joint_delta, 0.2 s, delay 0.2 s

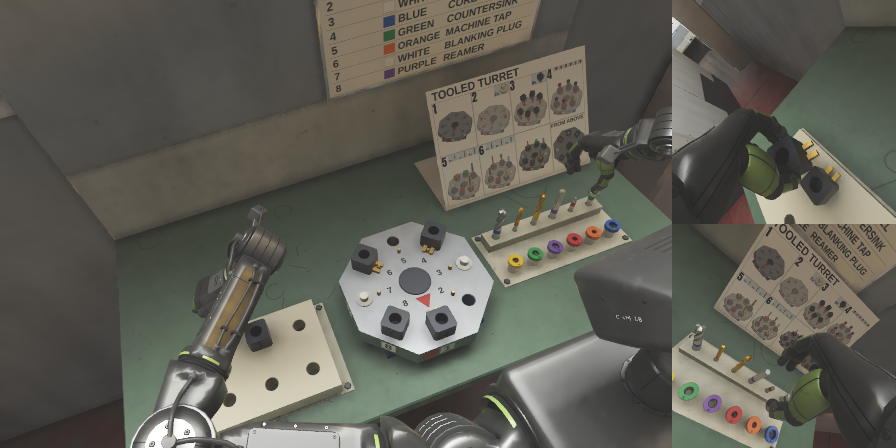R joints 79 77 -63 126 -109 80 -132, 433 -307 200, 0 0 -100, 100 0 0, 48, tips 15 15 124, 24 78 125, 6 78 125, -10 40 66, -22 39 59. L joints 118 70 -117 109 63 -98 106, 450 449 165, -1 0 -100, -32 -95 0, 40, tips 15 -19 124, 24 -75 125, 6 -75 125, -10 -41 57, -21 -40 52. Torso joints 467. Base. Camera -42 339 929, 61 -15 -78, -34 -93 -10

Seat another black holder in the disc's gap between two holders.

R500501500500500500500500t500500500i500500500m500500500r500500500l501500500 L518505502554491565393485t502472493i498515497m500514496r500499499l500499499 B500500500
